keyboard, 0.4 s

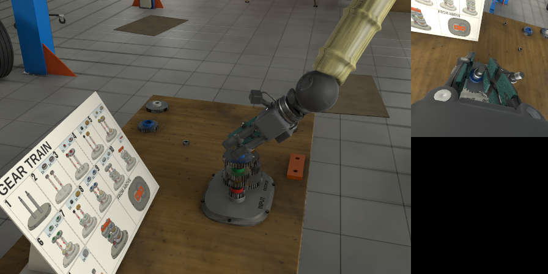R 77 517 911, -67 69 26, 37 1 93, 29. Base. Camera 688, 0 48 88, 100 -1 0

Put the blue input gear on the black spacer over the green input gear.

> f4 x12
